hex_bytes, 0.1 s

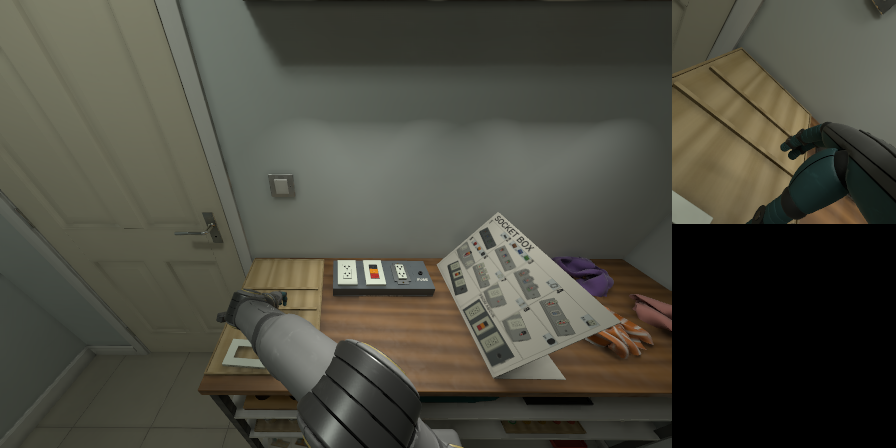R -169 576 377, 1 100 0, 18 0 98, 78, tips 13 -6 105, 21 84 105, 6 85 105. Base. Camera 677, 0 57 82, 100 0 0

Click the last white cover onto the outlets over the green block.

8C87538B97FA8057B8085800800800800800800800800800800800800
